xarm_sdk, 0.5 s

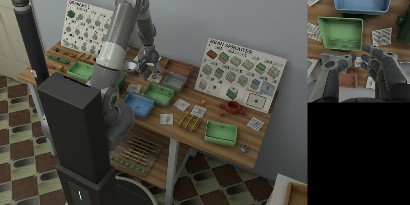R 567 57 102, 2 -9 -100, -7 99 -9, 13, tips 0 -19 176, 30 17 178, 0 17 178, -30 17 178. Base. Camera -669 -621 1282, 63 33 -70, 48 -87 2
arm.set_servo_cartesian([567.0, 57.1, 101.9, -174.8, 0.9, -175.8])
arm.set_gripper_position(73)
arm.move_thumb(0.0, -19.3, 175.8)
arm.move_index(30.3, 17.3, 178.1)
arm.move_middle(0.0, 17.1, 178.0)
arm.move_ring(-30.3, 17.3, 178.2)
base.move(0.0, 0.0, 0.0)

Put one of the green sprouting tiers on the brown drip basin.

arm.set_servo_cartesian([516.7, 55.9, 73.0, -174.9, 0.0, -175.8])
arm.set_gripper_position(71)
arm.move_thumb(0.0, -18.6, 175.6)
arm.move_index(30.3, 16.9, 177.9)
arm.move_middle(0.0, 17.0, 178.0)
arm.move_ring(-30.3, 17.2, 178.3)
